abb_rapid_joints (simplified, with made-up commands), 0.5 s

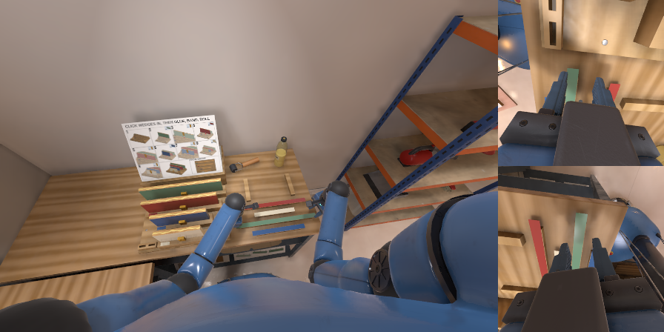R joints 31 1 92 7 -94 42, 398 -377 77, 4 11 -99, -96 -29 -7, 36. L joints -34 6 82 -3 -88 121, 417 5 57, 5 4 -100, 100 -6 5, 42. Torso joints 829. Base. Camera 102 -11 933, 58 -9 -81, -15 -99 0
T_ROB_R: MoveAbsJ [31.2,0.8,92.1,6.8,-94.3,42.3], v10, fine, tool0;
T_ROB_R: g_MoveTo 35.6;
T_ROB_L: MoveAbsJ [-34.0,6.3,82.3,-3.5,-87.5,120.7], v10, fine, tool0;
T_ROB_L: g_MoveTo 41.7;
Set_torso [828.9];
Set_base [0.0,0.0,0.0];

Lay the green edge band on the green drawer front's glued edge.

T_ROB_R: MoveAbsJ [34.5,6.6,80.6,6.6,-92.0,55.3], v100, fine, tool0;
T_ROB_L: MoveAbsJ [-32.9,5.4,82.3,-0.1,-87.8,123.0], v30, fine, tool0;
T_ROB_L: g_MoveTo 37.8;
Set_base [0.0,-0.1,0.0];
